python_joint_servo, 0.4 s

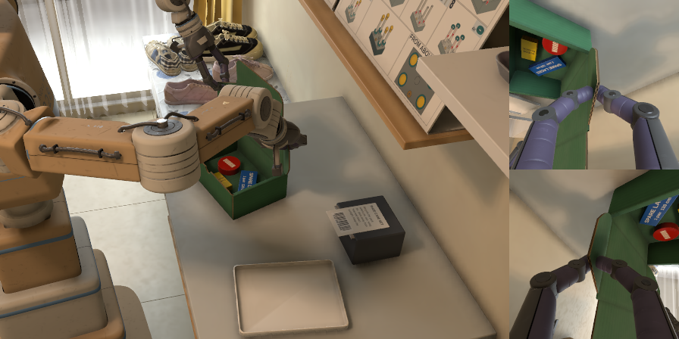R joints 106 46 -110 91 -38 8 -14, 559 -219 1035, 47 48 -74, -85 47 -23, 0, tips 0 -6 145, 0 8 145. L joints 108 16 -101 91 -57 -3 30, 508 48 1037, 39 -34 -85, 73 69 6, 0, tips 0 7 145, 0 -7 146. Torso joints 525. Base. Camera 92 -1188 1873, 29 71 -65, 93 -36 2
right.servo_j([1.859, 0.796, -1.923, 1.593, -0.666, 0.147, -0.241])
right.gripper.move(0.000)
right.move_thumb(0.000, -0.006, 0.145)
right.move_index(0.000, 0.008, 0.145)
left.servo_j([1.878, 0.287, -1.769, 1.596, -0.997, -0.045, 0.521])
left.gripper.move(0.000)
left.move_thumb(0.000, 0.007, 0.145)
left.move_index(0.000, -0.007, 0.146)
torso.move(0.525)
base.move(0.000, 0.000, 0.000)

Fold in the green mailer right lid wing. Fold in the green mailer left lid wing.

right.servo_j([1.885, 0.699, -1.847, 1.799, -0.912, -0.205, 0.423])
right.move_thumb(0.000, 0.009, 0.138)
right.move_index(0.000, -0.012, 0.135)
left.servo_j([1.817, 0.248, -1.672, 1.669, -1.084, -0.208, 1.056])
left.move_thumb(0.000, -0.008, 0.138)
left.move_index(0.000, 0.014, 0.135)
